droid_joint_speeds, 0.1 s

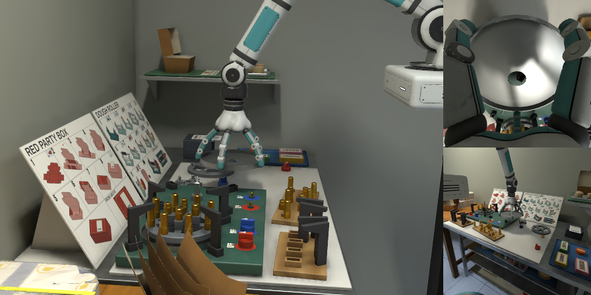R joints 4 51 99 0 30 -114, 596 -38 126, 0 0 -100, -35 94 0, 158, tips 0 -100 140, 95 -31 140, 59 81 140, -59 81 140, -96 -31 140. Torso joints 828. Base. Camera 497 1464 525, 9 -97 -24, -100 -9 2

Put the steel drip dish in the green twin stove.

[-0.35, 0.13, -0.46, 0.10, 0.31, -0.15, 0.00, 0.000, 0.000, 0.000, 0.000, 0.000, 0.000, 0.000, 0.000, 0.000, 0.000, 0.000, 0.000, 0.000, 0.000, 0.000, 0.000, 0.000, 0.000, 0.00]
